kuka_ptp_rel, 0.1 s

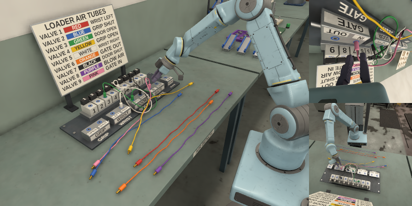R joints 41 37 31 102 27 28 -91, 642 -94 946, 52 38 -77, -60 80 -1, 19. Torso joints 470. Base. Camera 160 735 1472, 42 -71 -57, -87 -49 -3

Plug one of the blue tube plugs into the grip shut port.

PTP_REL {A1 -1.21, A2 -2.36, A3 -1.58, A4 -1.16, A5 -1.76, A6 3.16, A7 2.22}
